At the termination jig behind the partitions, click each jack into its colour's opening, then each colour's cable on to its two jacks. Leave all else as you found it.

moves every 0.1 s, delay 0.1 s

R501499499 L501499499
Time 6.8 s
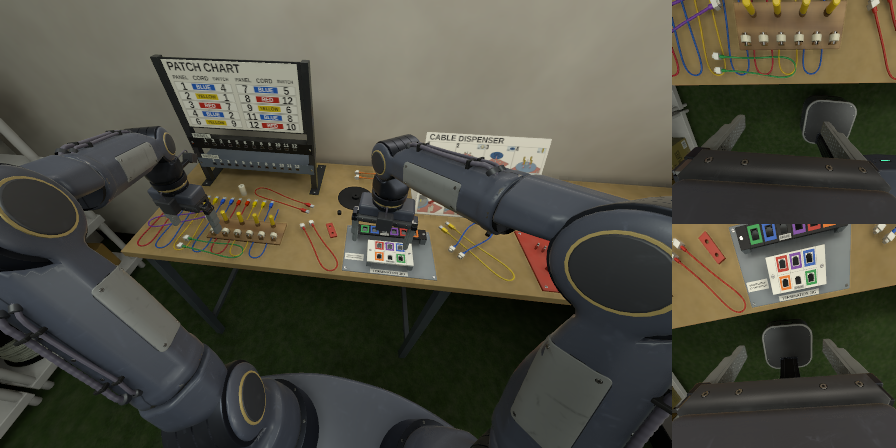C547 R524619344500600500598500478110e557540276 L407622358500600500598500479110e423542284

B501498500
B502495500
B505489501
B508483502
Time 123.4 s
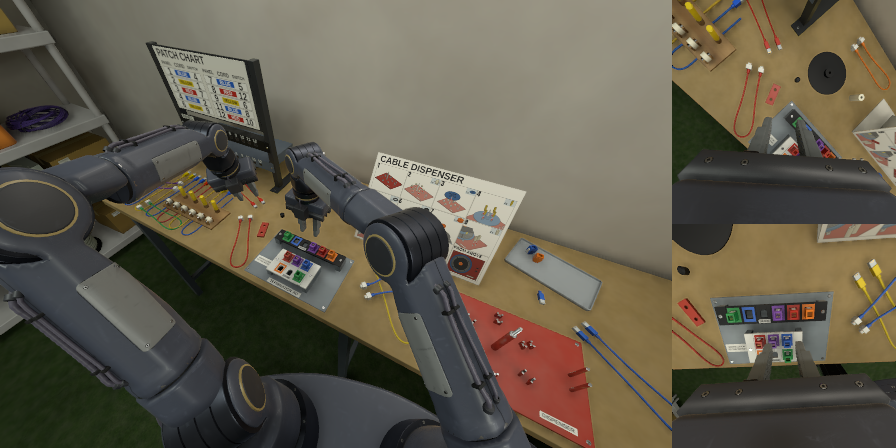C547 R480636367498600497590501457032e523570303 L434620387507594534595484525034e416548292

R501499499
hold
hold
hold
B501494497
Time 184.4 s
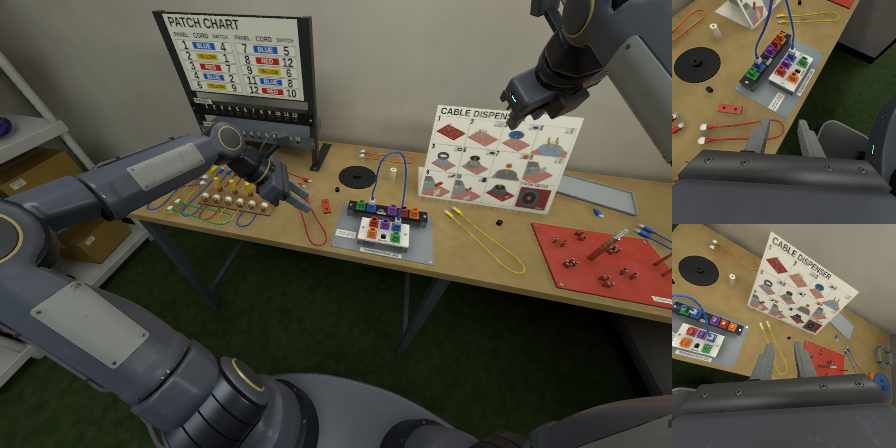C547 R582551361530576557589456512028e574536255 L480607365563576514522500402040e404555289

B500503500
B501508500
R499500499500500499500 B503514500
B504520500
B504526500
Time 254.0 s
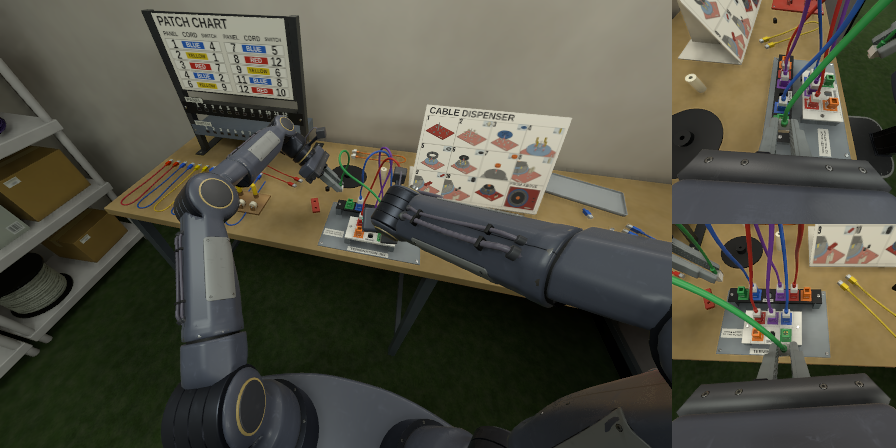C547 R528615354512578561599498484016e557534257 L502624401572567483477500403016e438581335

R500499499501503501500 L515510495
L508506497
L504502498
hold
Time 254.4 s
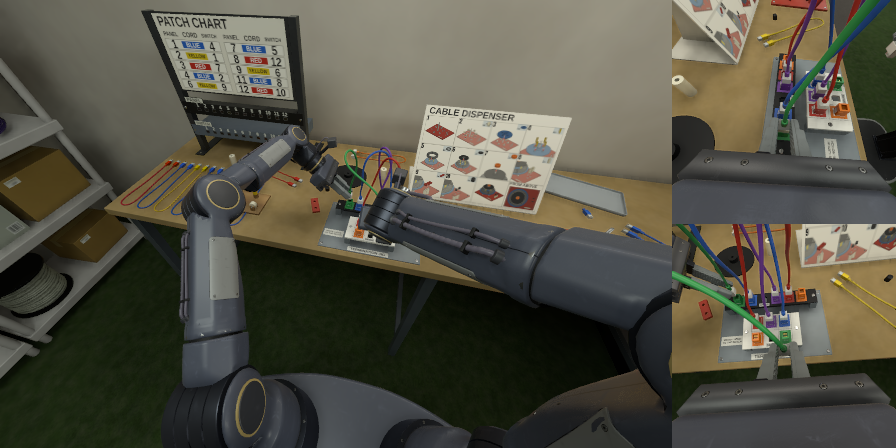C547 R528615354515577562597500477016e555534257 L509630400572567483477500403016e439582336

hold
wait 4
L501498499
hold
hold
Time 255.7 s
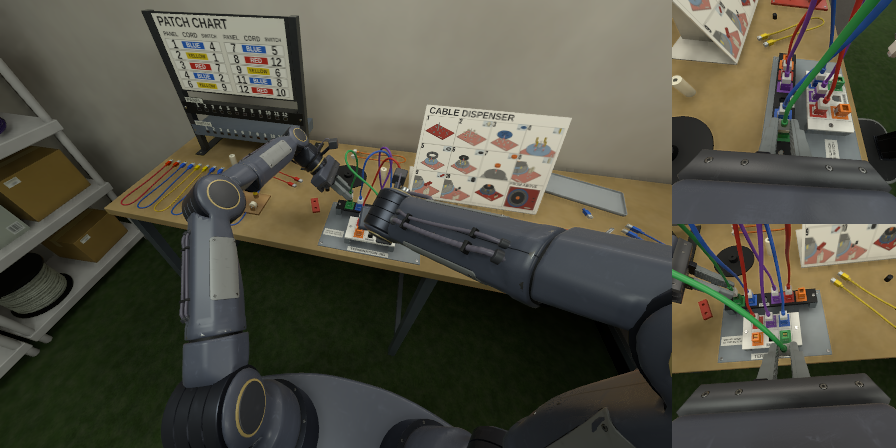C547 R528615354515577562597500477016e555534257 L509630400571568483477500403016e440582336

L501509499
L502510499500500502500
L502513498
L503513498500500502500
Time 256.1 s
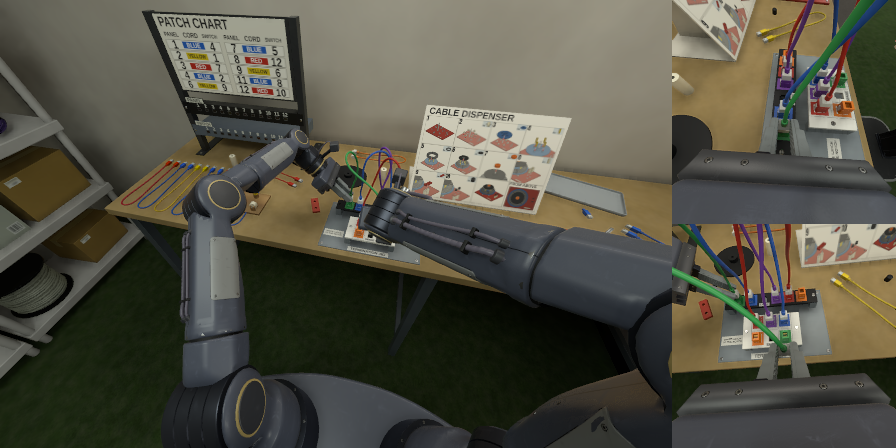C547 R528615354515577562597500477016e555534258 L509632400571569484477501403016e440582337

L503511498
L503511498
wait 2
L501506498
L500502498500500503510
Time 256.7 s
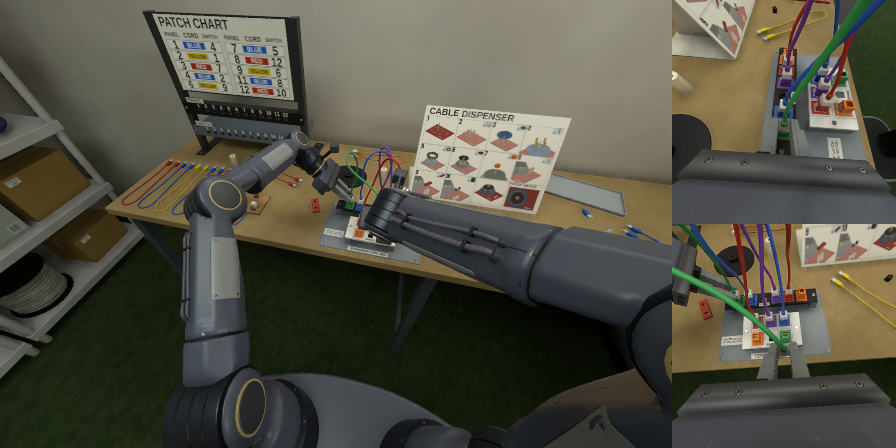C547 R528615354515577562597500477016e555534258 L509633400571569484477501403016e440583337

L500501498500500502509
hold
hold
R500500499 L500498498
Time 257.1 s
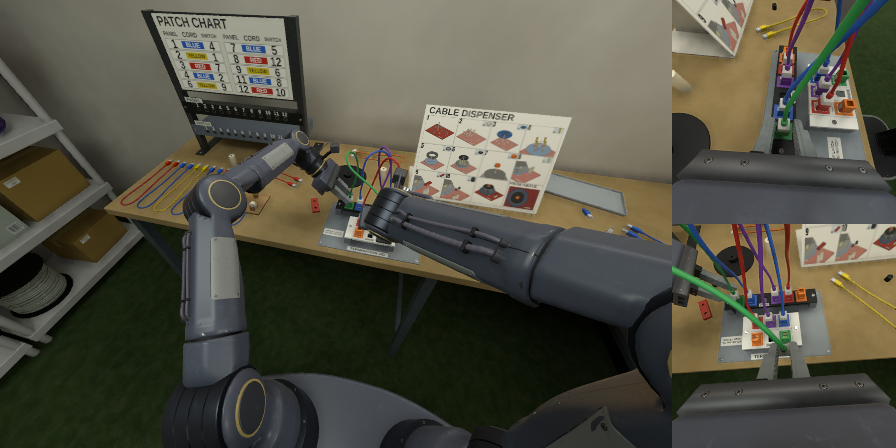C547 R528615354514577562597500477016e555534258 L509634399570570484477500403026e440582336

R501504502 L497496499
R503510507 L492492501
R504519513499500501500 L485484503
R505525518 L478476504500500499500
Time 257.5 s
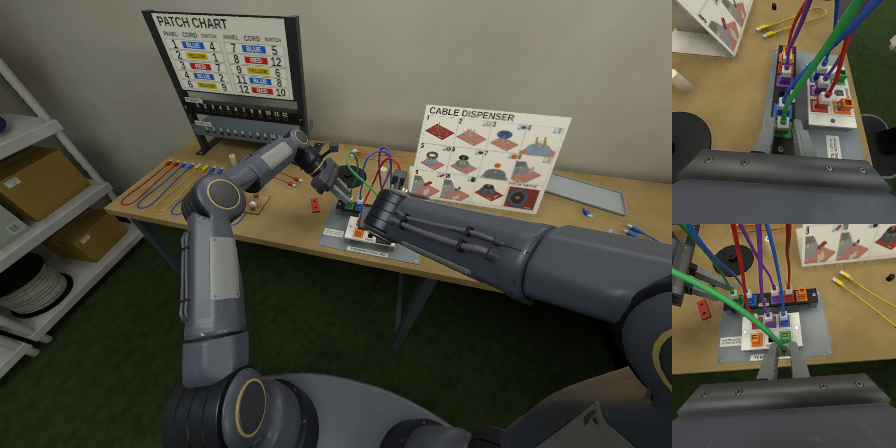C547 R528617356515577562597500477016e554534259 L507632400569570484477500403025e439582336

R506524519499500500500 L472468502500500498500
R505519518 L468463498499500497503
R504512513 L465460491
R502506508 L463463485
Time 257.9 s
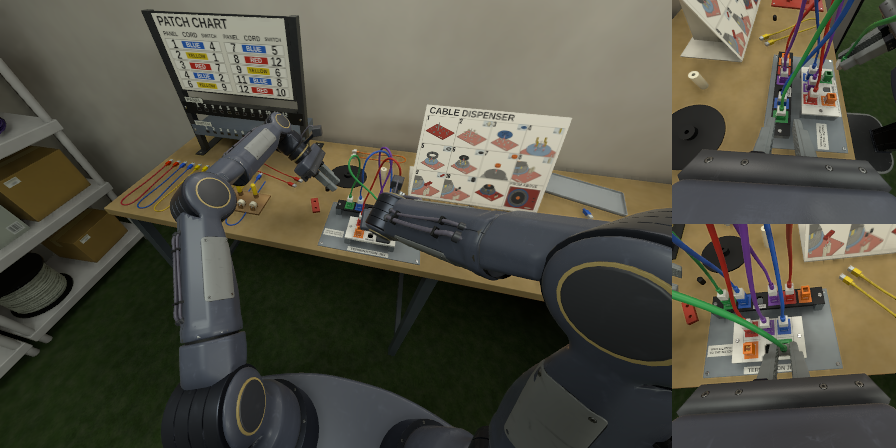C547 R530627364514579560597500477016e549538269 L496620401571568484477500403025e436579334

R501502502 L468469483
L473475485
L483484490
L493492494
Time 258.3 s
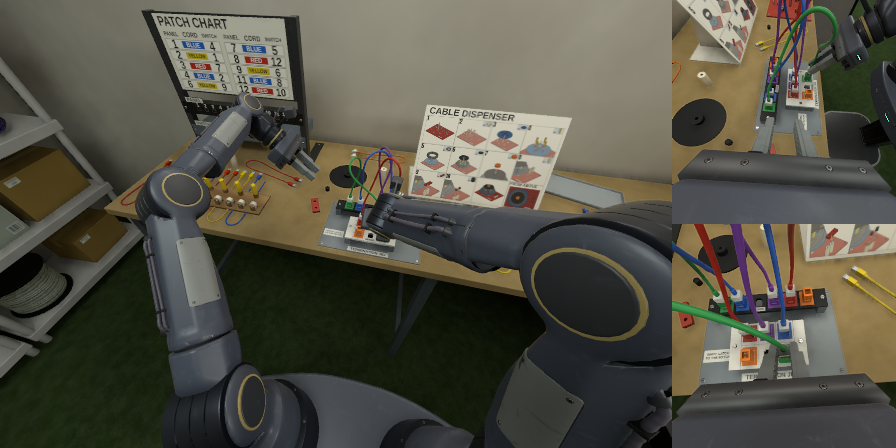C547 R531629366514578560597500477016e548539271 L482606395572568484477500403028e428572327

L499498497
hold
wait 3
R501499499
R502499498
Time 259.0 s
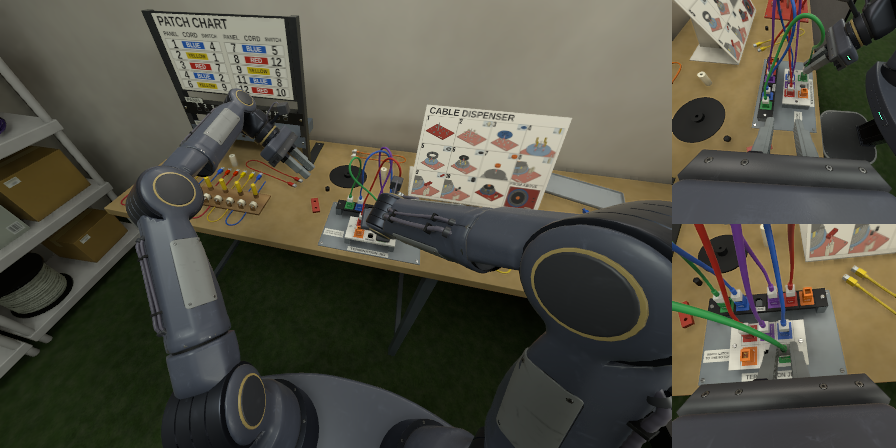C547 R531629366514578560597500477016e548539271 L480604394572568483477500403028e427571326

hold
R501499499
hold
hold
R501501498
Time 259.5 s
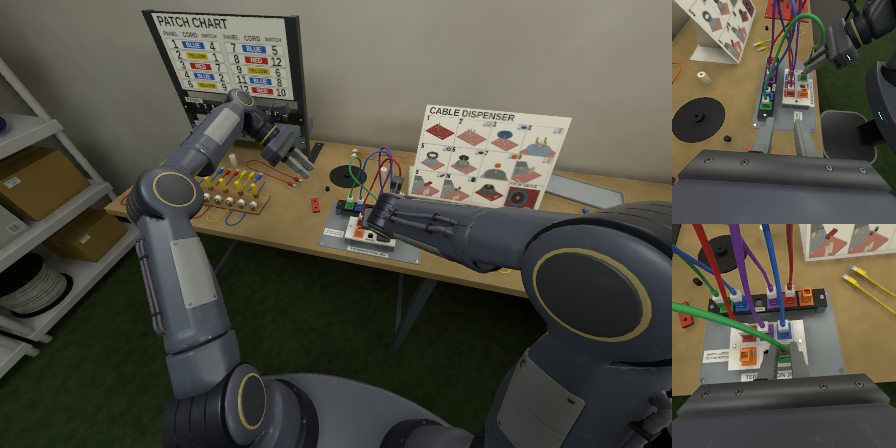C547 R531629366514578560597500477016e548538271 L480604394572568483477500403028e427571326

R501503498499500501500
R501505499498500501500
R501508499
R501509499499500500500
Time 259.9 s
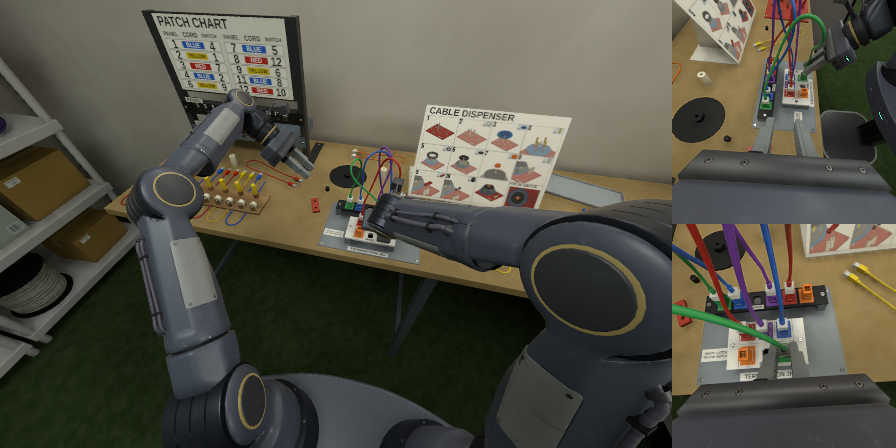C547 R531631366514580559597500477016e549539272 L480604394572568483477500403028e427571326

R501510499498500501500
R501512500
R501513500
R501511500498500500500
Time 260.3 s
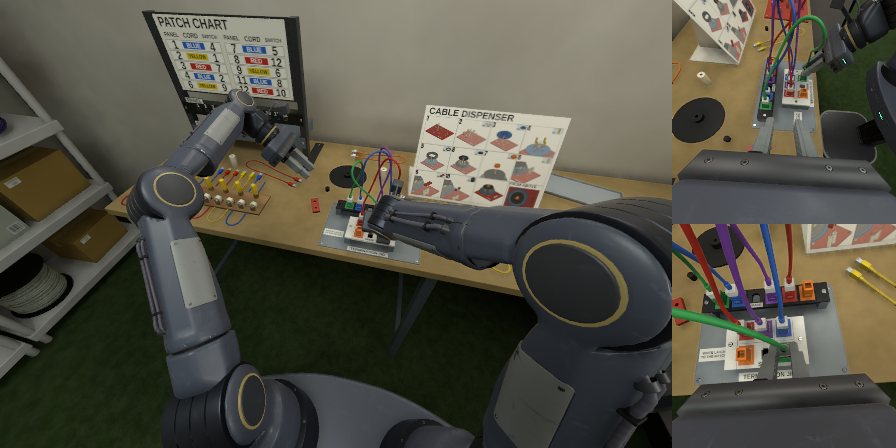C547 R531633367513580559597501477016e548540274 L480604394572568483477500403028e427571327

R501512500
hold
hold
R501507499
R501502499498500500510
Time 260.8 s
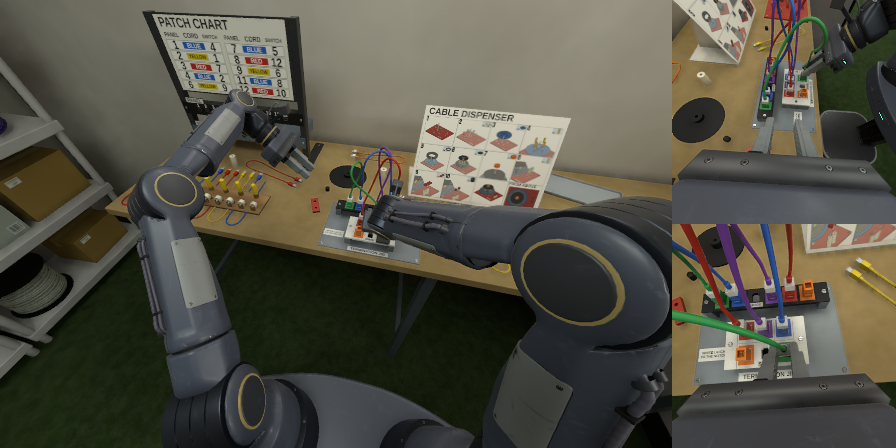C547 R531633367513580558597500477016e548540275 L480604394572568483477500403028e427571327

R501501498498500500509
hold
hold
hold
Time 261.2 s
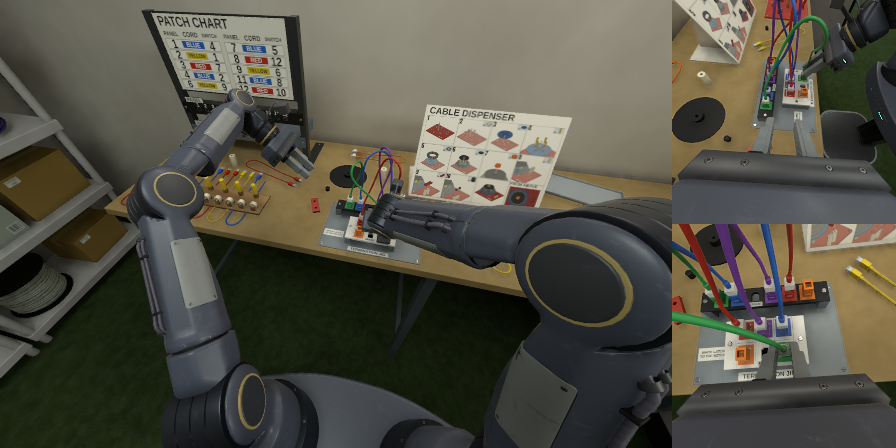C547 R532633366513581557597500477024e549540274 L480604394572568483477500403028e427571326

R500499499
L500499497500500500492
R499497496 L498500492500497502500
R499493491 L496501485500494505500
R497484483501500500500 L491501472500488509500
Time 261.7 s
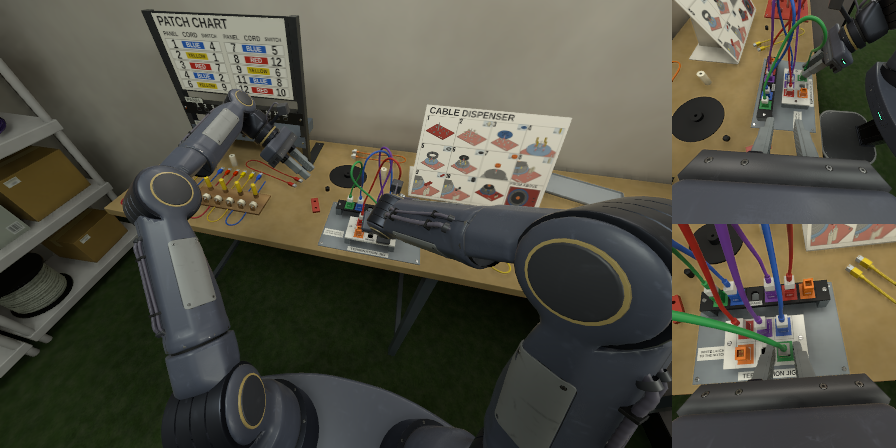C547 R531633365513581557597500477025e549539273 L479605392571568484479499402028e426569324

R497477477 L487503461499483512500
R501471475501496500500 L484503454500480513500
R509471477501491500515 L484505454500479512500
R522475481499484500500 L487504463500483510500
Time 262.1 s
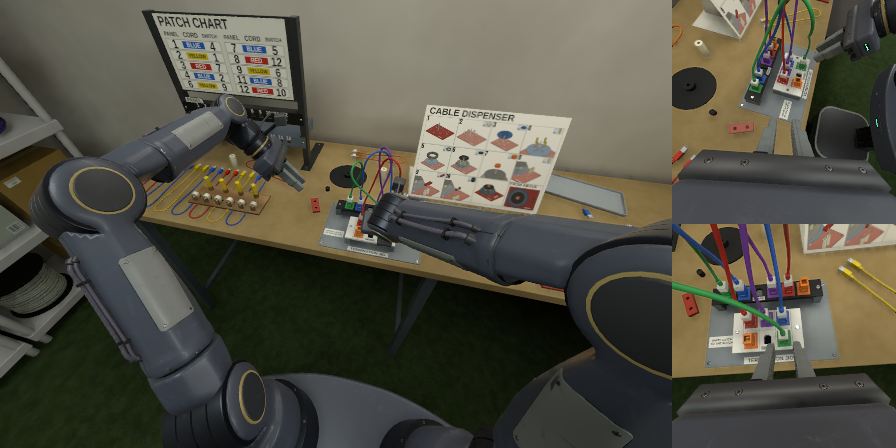C547 R530624358512581558598500479025e554536264 L474606379562578499501497400020e421552303

R532483486497478500500 L492502476500490506500
R537488491496475500500 L496502487499495504500
R537489492498475500500 L498501494499497502500
R535489491499475500500
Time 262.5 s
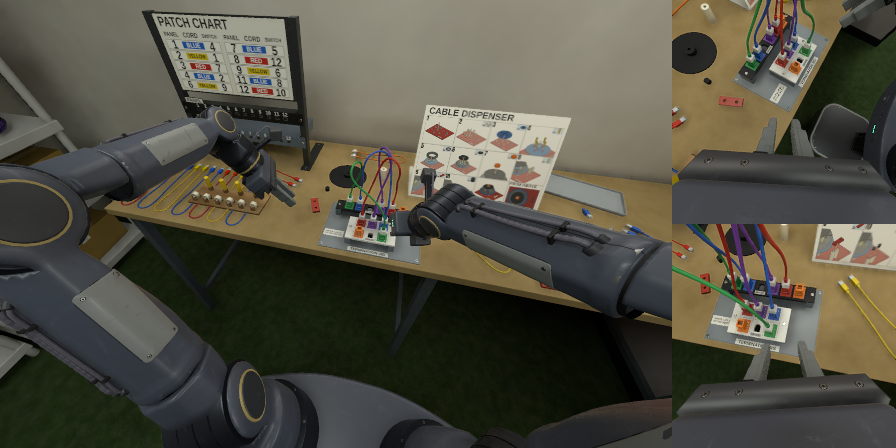C547 R542616352495582556600500508040e572535252 L470607368553584510520499402020e422543287

R535489491500475501500e523505485
R536489492501475501500e520506489
R537490492502475501500e515505494
R537489491503474502500e512505499
